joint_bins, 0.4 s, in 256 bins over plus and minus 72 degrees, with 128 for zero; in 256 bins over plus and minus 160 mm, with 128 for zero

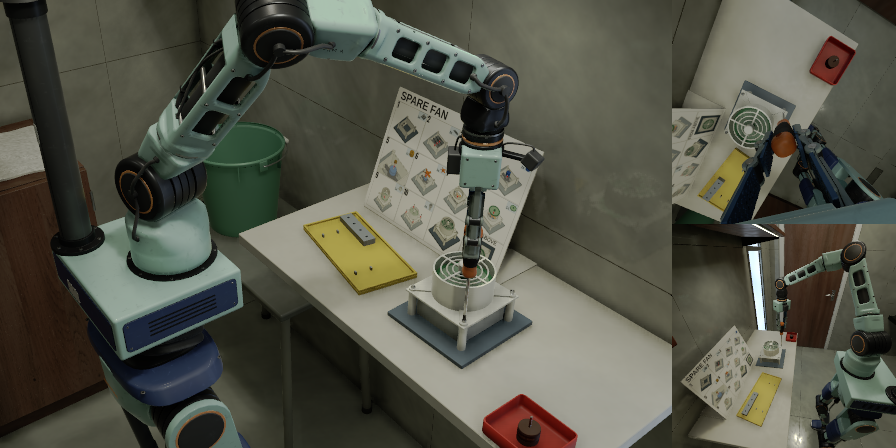R joints 73 35 52 97 -30 63 -145, 438 -290 254, 1 0 -100, -73 -69 0, 33. Torso joints 446. Base. Camera -381 -992 955, 51 67 -54, 80 -61 0

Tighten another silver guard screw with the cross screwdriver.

115 122 108 127 142 125 209 1 128 128 128 128
